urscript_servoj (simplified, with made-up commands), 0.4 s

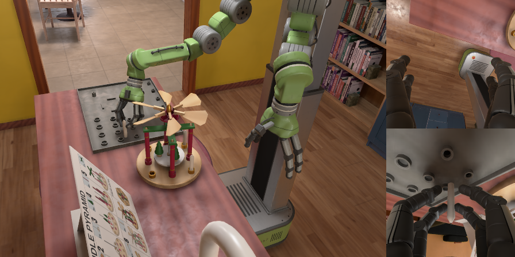R joints -7 6 31 53 44 -80 -113, 617 -47 68, 34 38 -86, -75 67 0, 26, tips 19 -21 146, 18 21 147, -18 13 148, -18 -12 148. L joints 50 -25 96 45 67 -156 123, 334 498 279, 0 1 -100, 27 -96 -1, 126, tips 18 74 147, 18 -74 147, -18 -74 147, -18 74 147. Torso joints 834. Base. Camera 810 1034 879, -32 -72 -61, -93 38 4
right: servoj([-0.1222, 0.1101, 0.5339, 0.9314, 0.7658, -1.3986, -1.9651])
right: rq_move(203)
right: set_thumb([0.019, -0.021, 0.146])
right: set_index([0.018, 0.021, 0.147])
right: set_middle([-0.018, 0.013, 0.148])
right: set_ring([-0.018, -0.012, 0.148])
left: servoj([0.8711, -0.4358, 1.6823, 0.7825, 1.1665, -2.7206, 2.1439])
left: rq_move(0)
left: set_thumb([0.018, 0.074, 0.147])
left: set_index([0.018, -0.074, 0.147])
left: set_middle([-0.018, -0.074, 0.147])
left: set_ring([-0.018, 0.074, 0.147])
set_torso([0.834])
set_base([0.000, 0.000, 0.0000])

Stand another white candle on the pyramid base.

right: servoj([-0.1716, 0.0823, 0.6184, 0.9687, 0.9219, -1.6370, -2.0786])
right: set_middle([-0.018, 0.003, 0.145])
right: set_ring([-0.018, -0.002, 0.144])
set_base([0.000, 0.000, 0.0004])
